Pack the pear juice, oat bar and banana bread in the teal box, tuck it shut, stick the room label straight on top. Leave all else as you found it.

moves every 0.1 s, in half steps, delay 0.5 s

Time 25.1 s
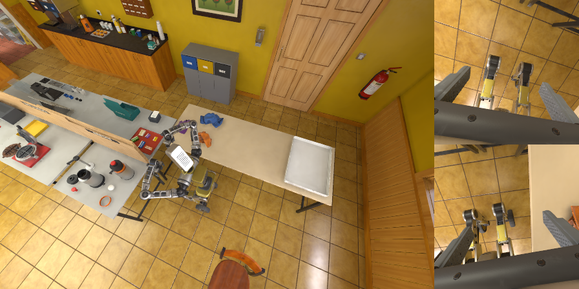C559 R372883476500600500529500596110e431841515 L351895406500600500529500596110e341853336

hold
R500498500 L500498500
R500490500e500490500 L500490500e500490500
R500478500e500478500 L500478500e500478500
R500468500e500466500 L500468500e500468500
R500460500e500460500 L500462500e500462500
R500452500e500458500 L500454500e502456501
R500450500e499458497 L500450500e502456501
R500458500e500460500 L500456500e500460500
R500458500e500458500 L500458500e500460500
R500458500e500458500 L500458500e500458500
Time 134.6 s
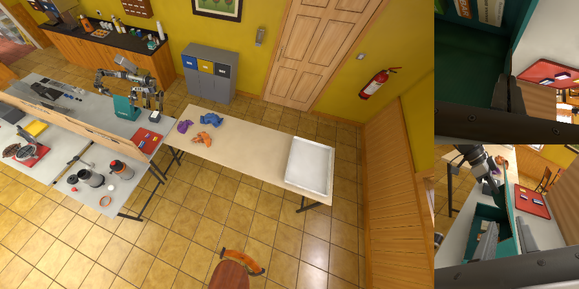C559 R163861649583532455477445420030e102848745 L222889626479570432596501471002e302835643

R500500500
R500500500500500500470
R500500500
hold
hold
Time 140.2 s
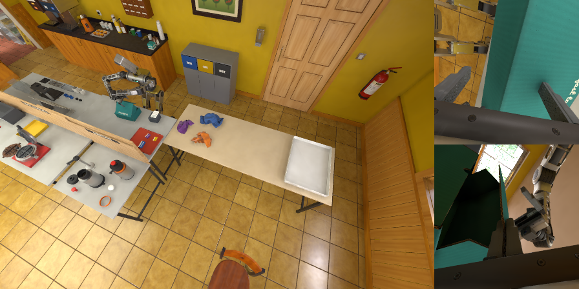C559 R176892656583475449522431569002e103876745 L196889643509596528471529409108e262840642

R428500510522498505500
R424508495521498511500
R442512479525496517500
R454514469530496522500
R458514466532496521500
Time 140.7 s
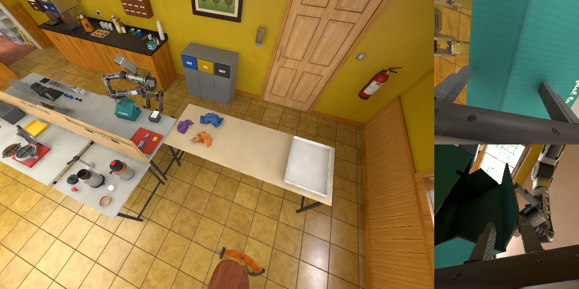C559 R173889660581479446520422560036e102873749 L196889643509596528471529409108e262840642

R460514467532498521500
R462514466532498522500
R466514463532496522500
R471516461532496521500
R480516456532498521500e501480433
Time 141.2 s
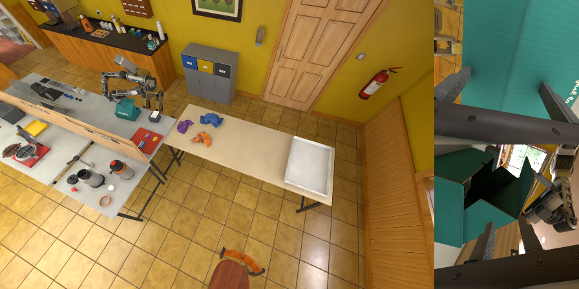C559 R156891656584504446531414541036e102867754 L196889643509596528471529409108e262840642

R488516451532498522500
R501516444532496522464
R516520433532496521500
R531520424532498522500
R541522420530498522500
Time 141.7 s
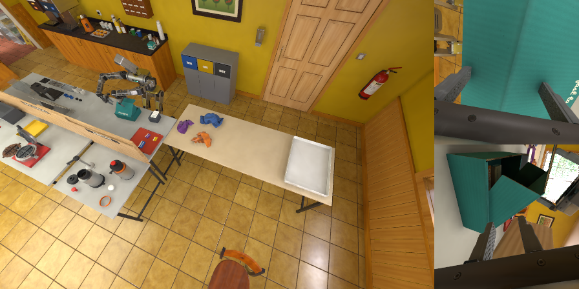C559 R147895646582536455547413516036e101865743 L196889643509596528471529409108e262840642

R547520418530498522500
R547520418530496522500
R546520424527496518500
R546522439521498516500
R545526452516500513500
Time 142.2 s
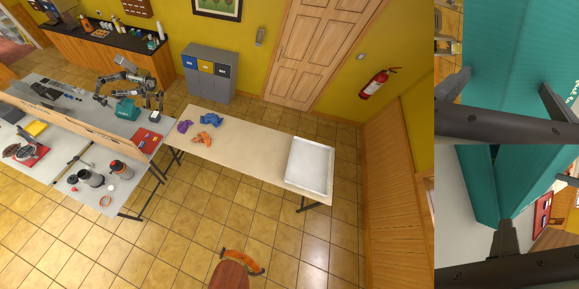C559 R151900628572563473564424493000e107859718 L196889643509596528471529409108e262840642

R552534461511500509500
R569552476
R566552489502500501500
R534528497
hold
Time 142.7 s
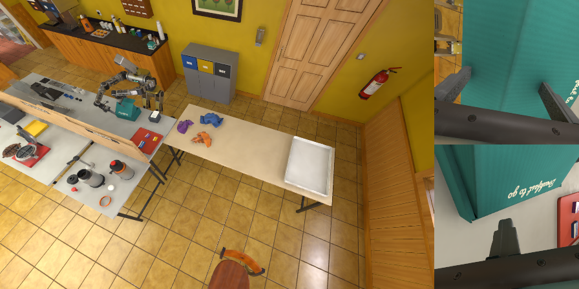C559 R163906609561579493576439477000e131856686 L196889643509596528471529409108e262840642

R498498499
hold
hold
R502500505 L495502496498498499500
R504500511500498500500 L492504492496498500497
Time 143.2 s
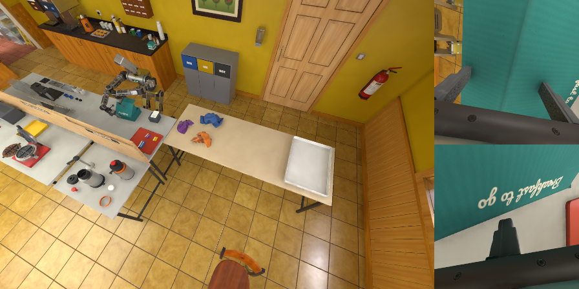C559 R176916604558581497578443475000e145862678 L196889643509596528471529409108e262840642

R503500512 L493506495492498503500
R502500510 L497508497488500503488
L499508497485500504500
R501500503 L500508496482500505500
L499508493480500506500
L499508493480500506486
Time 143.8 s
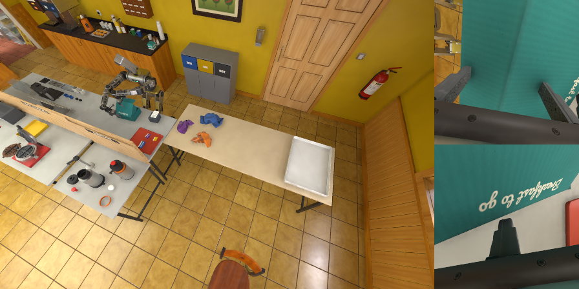C559 R177915605559581497578443476000e143861679 L195889643509596527472528408107e261840642

L499510493480500506500
L498510490478500506500
L497510488478500506500
R500502500 L497510488477500508482
L497510488474500509500
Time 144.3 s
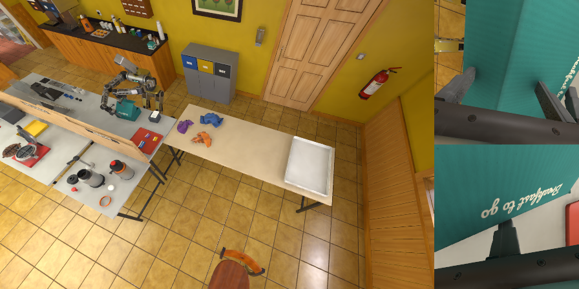C559 R177915607558581497578443476000e141861680 L195891642504599512471513405095e264837642

L498510488473500508500
L497512488473500508500
L498514488473500508496
L499524497473500508500
L502534505473500508500
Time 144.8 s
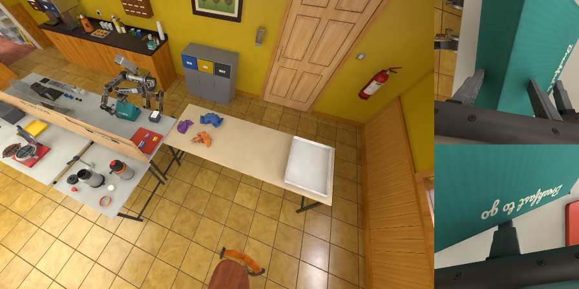C559 R177915607558581497578443476000e141861680 L194893640498600493471493405065e267834642

L504540511481500505500
L505538513
L503532512510498498500
L503528512526500491517
L503522512530500491500
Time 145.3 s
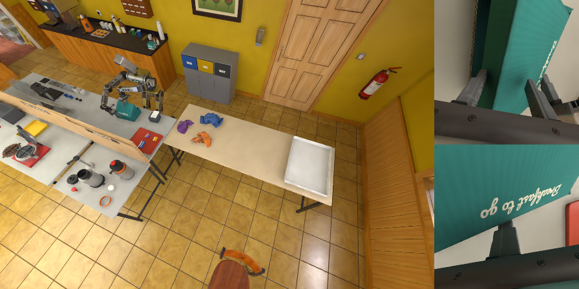C559 R177915607558581496578443476000e141861680 L194896638491595469472468409061e269831643

L505516513527500492500e501516494
L505508513523500492500
L504510515523500492505
L504518515520500494500
L503524512518500495500
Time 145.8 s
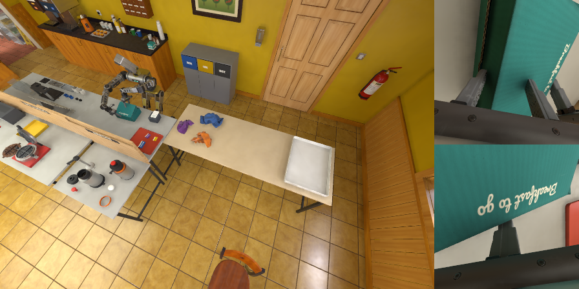C559 R177915607558581497578443476000e141861680 L195904642491595469472468410062e268834642

L504526511515500496500
L503522508513500495500
hold
L499506502504500500500
hold
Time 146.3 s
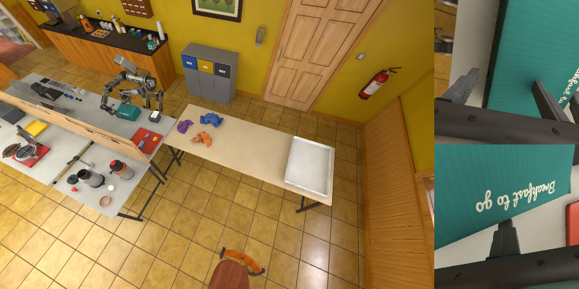C559 R177916607559581497578443476000e141861680 L196908645497599489471489405085e267838641

hold
L501500503
R500492500e498488499 L501494503
R500480500e500474500 L499482502e497482501
R500466500e500464500 L500466500e497468501
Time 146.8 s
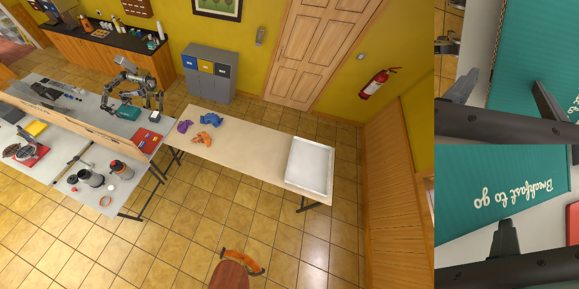C559 R177915607559581497578443476000e141861680 L196912646499600498471498404085e267842640

R500456500e497460501 L500456500e500458500
R500450500e497454501 L501450498e500454500
R500452500e499454502 L500452500e500454500
R500454500e500454500 L500454500e499454502
R500462500e500460500 L500460500e497460501
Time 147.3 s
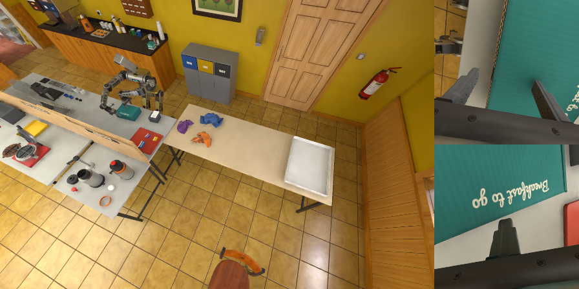C559 R177913607558581497578443476000e141858680 L196909647499600499471499404084e267840640

R500462500e500462500 L500462500e498462499
R500458500e500460500 L498458499e498460499
R500456500e499456502 L500456500e498458499
R500458500e500456500 L500458500e498456499
R500458500e500456500 L500456500e497456501
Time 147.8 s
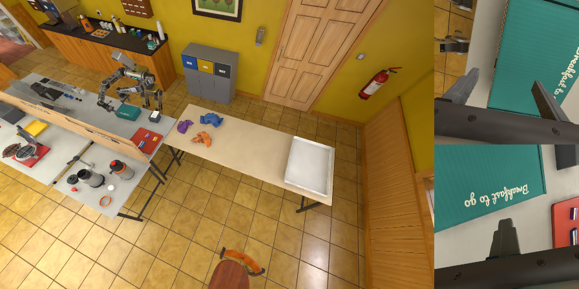C559 R177899607558581497578443476000e141846680 L196896647499600499471499404084e267828640

R500462500e500460500 L500460500e497460501
R500464500e500464500 L500466500e498464499
R500474500e500468500 L500474500e496466498
R500486500e500480500 L500486500
hold
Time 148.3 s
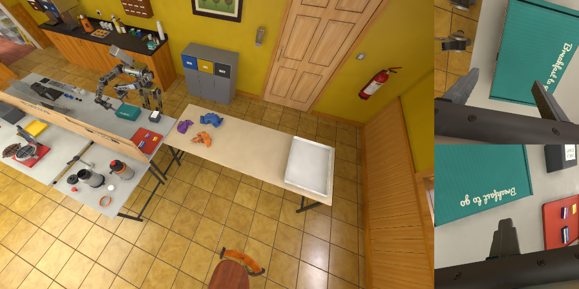C559 R177888607559581497578443476000e141834680 L196884647499600499471499404084e267817640

hold
hold
hold
R495504507497490503500 L520506500508488508460
R491508511493482506500 L539516500513476516460
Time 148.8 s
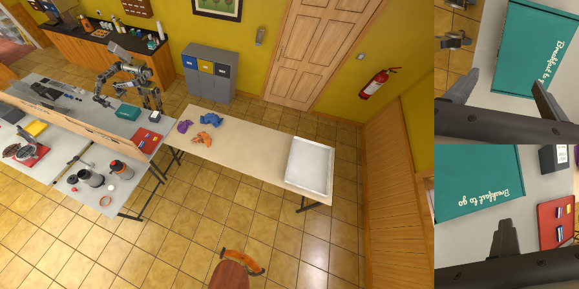C559 R177881607559581497578443476000e141826680 L196877647499600499471498404084e267808640

R490508513494480508500 L548518499515472520460
R489506515494480508500 L546516498517474521478
R487508514494480508500 L544518499517474521500
R489508515493480506500 L544518499515474520500
R491508516493480506500 L546516498515474520500
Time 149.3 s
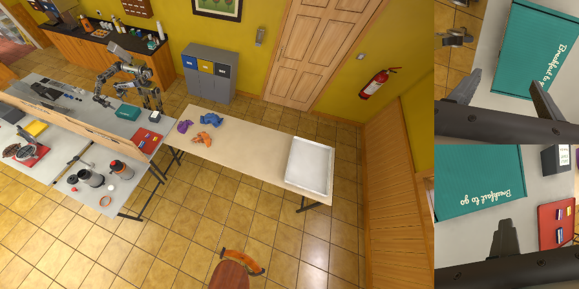C559 R176882608557582498580443481000e141826680 L199878647495600502477501403061e270808639

R487508514494480508500 L546516498517474521500
R487508514494480508500 L545516498517474521500
R490508513495480507500 L545516498515472520500
R489508515495480507500 L545514498515472520500
R489508515494478508500 L545514496515474520500
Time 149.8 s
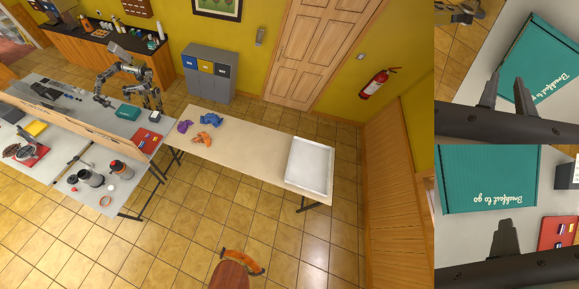C559 R173884612552586503586448500000e139825681 L211883646474596513500513401024e294816638

R488508512492480508500 L545516496515474520500
R488508512493480506500 L545516496517474521500
R487508514495480507500 L547514497516474522500
R487508514494480508500 L546514494515474520500
R490508513494480508500 L546514494515474520500
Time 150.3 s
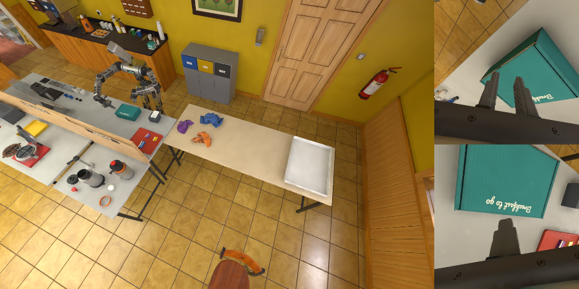C559 R170886616544589508587455519000e138824682 L224888646452586517521530407024e318824646

R488508512495480507500 L546514494515474520500
R488508512495480507500 L547514492515474520500
R488508512492480508500 L547514492517474521500
R488508512492480508500 L546514494517474521500
R488508512494480508500 L546514494515474520500
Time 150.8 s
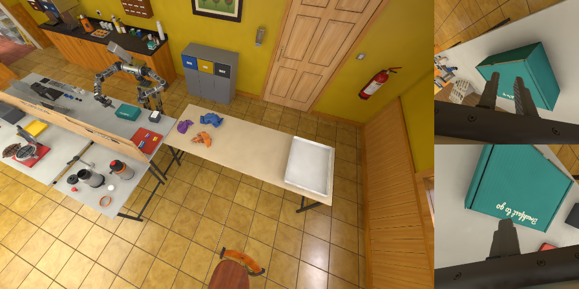C559 R167888619536593510585463538000e135823683 L237892644432572515535549420024e336830661

R488508512495480507500 L549514493515474522500
R488508512495480507500 L549514493516474522500
R488506512494480508500 L547512492517472521500
R488506512492480508500 L548512490515472520500
R488508512493480506500 L550514491515474520500
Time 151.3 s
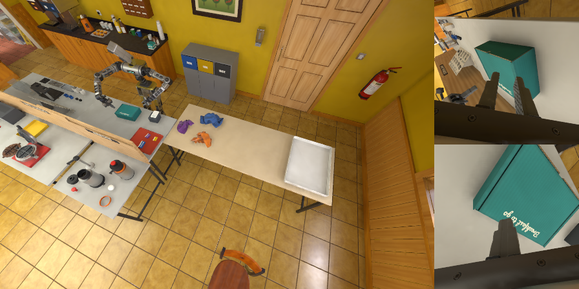C559 R164891623527596510578472556000e133822685 L250896643417556506541568439024e347831675

R488510512495480507500e492490508 L550514491515474522500
R488508512494480508500 L550514489516472522500
R488506512494480508500 L550514489517472521500
R488508512495480507500 L550514489515474520500
R489508510495480507500 L550514489515474520500
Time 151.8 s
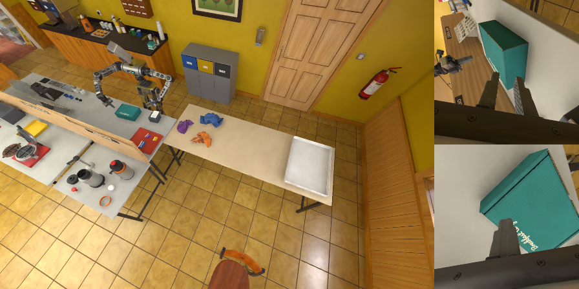C559 R160893626519598509567481572000e130820687 L263900640408539490539583461024e351829683

R489508510493480506500 L550514489516474522500
R488508512492480508500 L552514492516472522500
R488508512494480508500 L553516493515472520500
R489506510495480507500 L552516490515474520500
R489506510495480507500 L552516490515474520500
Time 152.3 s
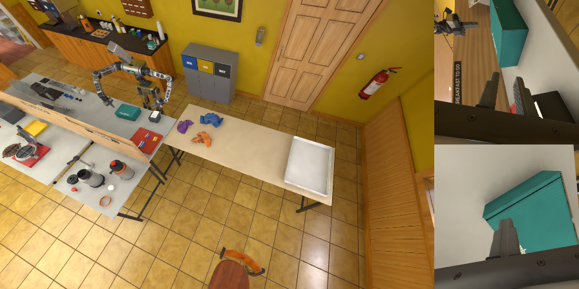C559 R157895629511599507553489584000e127818690 L277903638407524472529594483024e351829685

R489506510495480507500 L550514491515476520500
R494504508496488505500 L531510494510484513500
L510504498503494503500
L500500500
hold
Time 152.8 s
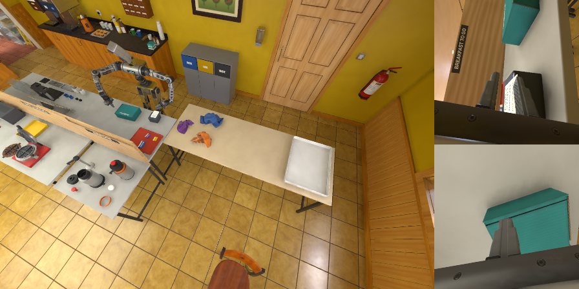C559 R154897632503600502536497593000e124817692 L292908635413511451511599503024e350833683

L499502497
L495512487
L491522476
L489520469e485522474
L490512467
L490504467
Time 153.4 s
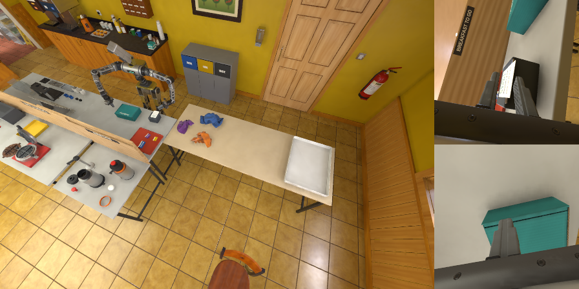C559 R153898634500600500530500596000e123817694 L297909634418508444503599510024e350835683

L492502473
L495500482
hold
hold
L500500500500500500476
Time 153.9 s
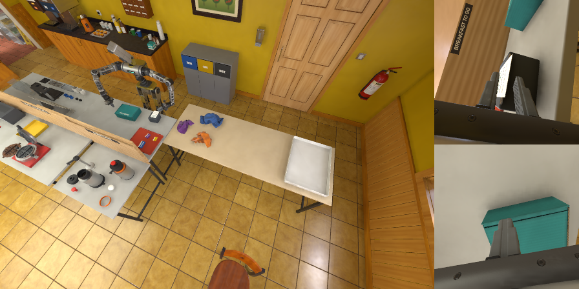C559 R153898634500600500530500596000e123817694 L295913628418508444503600509024e347839678

hold
hold
hold
hold
hold
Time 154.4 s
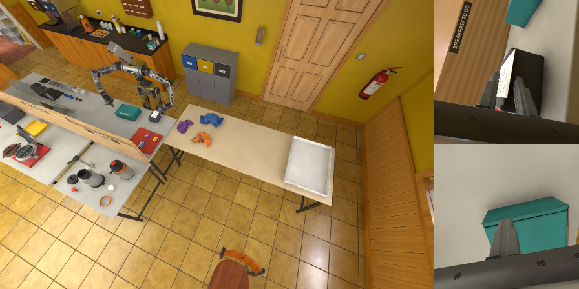C559 R153898634500600500530500596000e123817694 L294913624418508444503599510024e346840677

L501472507
L504442515
L506428522
L500430520
L478436516502500501500
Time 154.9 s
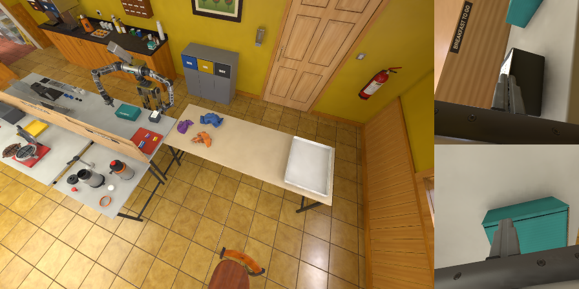C559 R153898634500600500530500596000e123817694 L294913624418508444503600509000e346840677

L451448518
L423470517503502499500
L405490513504502500500
L397500512504502500500
L397502512503502499500
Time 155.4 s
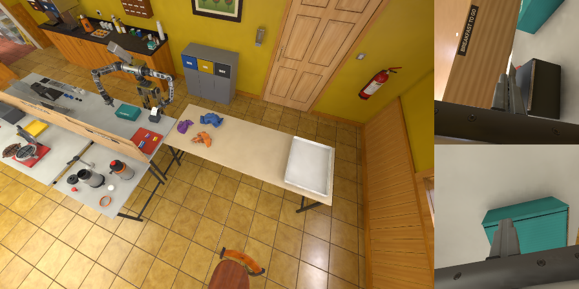C559 R153898634500600500530500596000e123817694 L294898628418509444504599510000e352829686

L397502512503500499500
L397502512505500498500
L398502515505502498500
L399500513504502500500e461542439
L397502512504500500500
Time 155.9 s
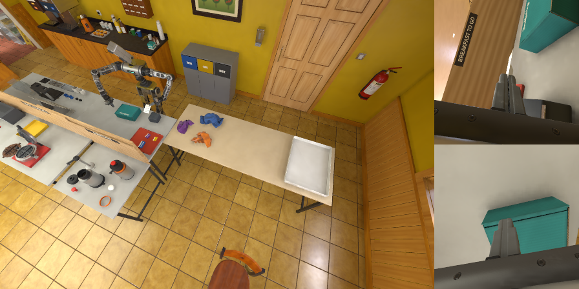C559 R153898634500600500530500596000e123817694 L271893632417511445504599513000e352828688

L398502510503500497500
L399502513503500497500
L399502513503500497500
L397502512505500498500
L398502510505500498500
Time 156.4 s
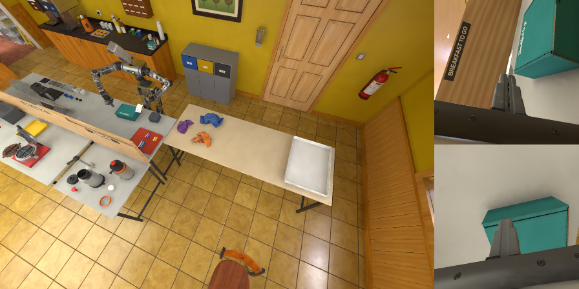C559 R153898634500600500530500596000e123817694 L242893635417513446505598517000e345839674

L397502512e404534450
L406502511503502499500
L442500508503502499500
L481500503503500499500
hold
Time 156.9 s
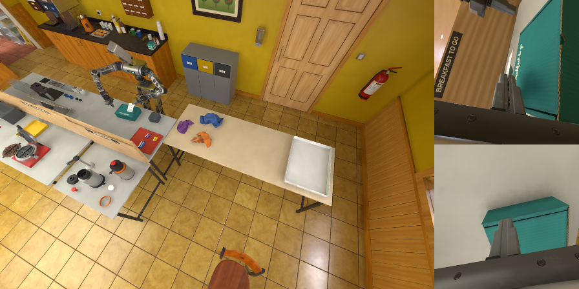C559 R153898634500600500530500596000e123817694 L214893639417517447506598521000e327853658

R500500500
R505502498 L500502500
R538504488 L502518501
R574504480 L503536503
R591506476 L505538504
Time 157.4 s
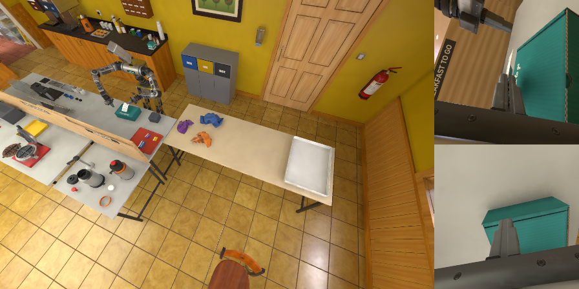C559 R153898634500600500530500596000e123817694 L198893641417519448507597523000e308859650

R594506475e562502453 L502530505
R594506475 L501526507
R589508475 L501526507
R576526481 L502528505
R559544484 L502526505
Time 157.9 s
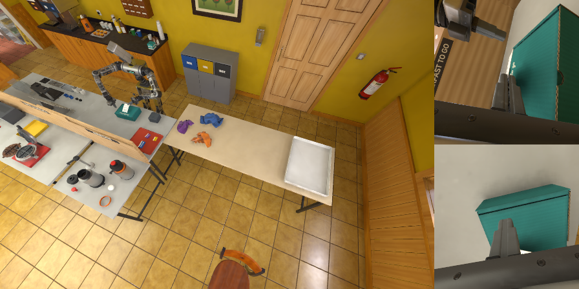C559 R164899631500600500530500596000e127817690 L198898641417519448507597523000e308861651

R533544490 L501516503
R511534496
R500528500
R499528502
hold
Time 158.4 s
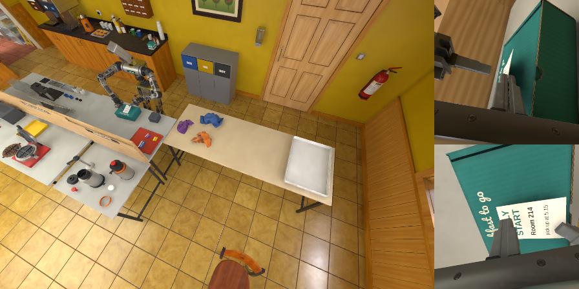C559 R187903625500600500530500596000e144821678 L199906643417519448507597523000e307865653

R498508499
hold
hold
L502498501500500500513
L502494501
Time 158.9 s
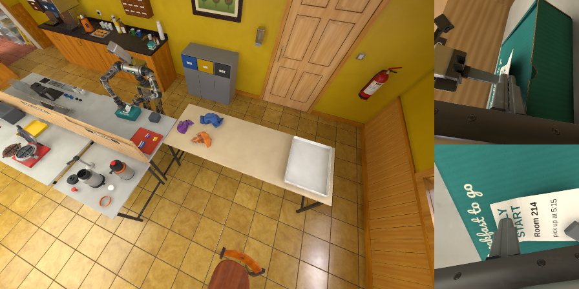C559 R190911624500600500530500595000e149827676 L199907643417519448507597523000e307866653

hold
L504498502
L515500506
L529500515
L537498516
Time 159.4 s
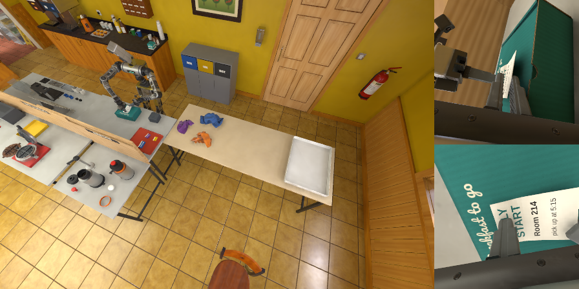C559 R190911624500600500530500595000e149827676 L199907643417519448507597523013e307866653

R500504500 L541492511500502500500
R499482502 L552476496500508500500
R502462510500500500528 L563458480500512500540
R513466545500500500500 L569450471499514502540
R525488578 L568450469499516502530
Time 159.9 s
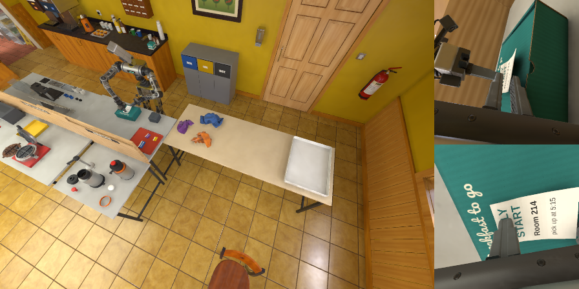C559 R190911624500600500530500595000e149827676 L203906646417519448507597523013e310865654

R519512567e483484508 L566452463500516500500
R511526535e500498500 L560458463500514500500
R505532513 L539478475500508500500
R500530504
R498518499
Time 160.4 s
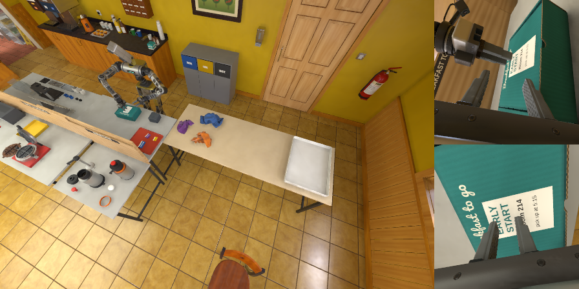C559 R192906630500600500530500596028e146822677 L219897642412518456509597522060e327853659

L498500499
hold
hold
hold
hold
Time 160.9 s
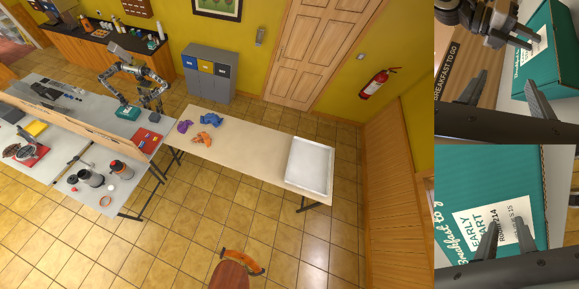C559 R194912638500600499530500596028e145822678 L230890636409519463511597522060e340841667

R498478499 L512494497500500500510
R495450502502500501540 L526486496
R477436508500500500540 L532482496
R455440518500500500540 L533484495
R435450524501500498513 L531486494
R424458530 L530484496
R418462532 L530484496
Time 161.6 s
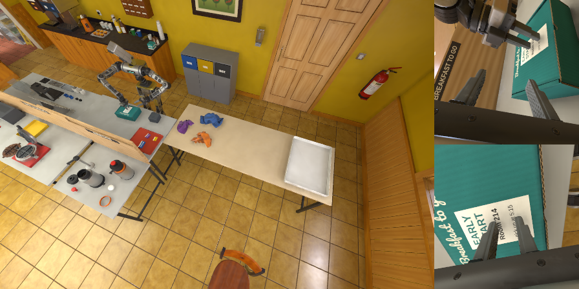C559 R194908638500600500530500595028e144821678 L231889635409519463511597522070e340840667

R418464532 L533484495
R418464532e447476562 L533484495
R424466528 L528486495
R453480519 L517492496
R484494506 L507498499
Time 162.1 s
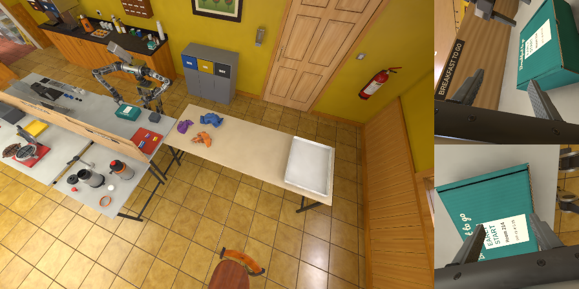C559 R178894644501600500530500596070e131812688 L240885634409519463511597521070e346834674

hold
hold
hold
hold
hold
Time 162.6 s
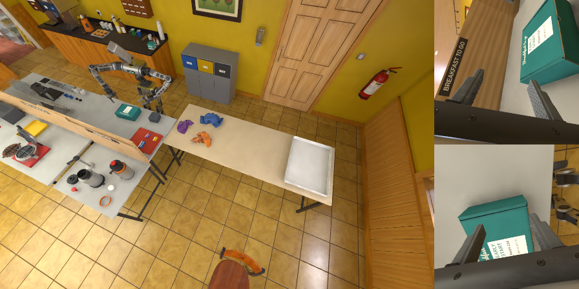C559 R161886651501600500530500596070e118807703 L247881633409519463511597521070e350830681

hold
hold
hold
hold
hold
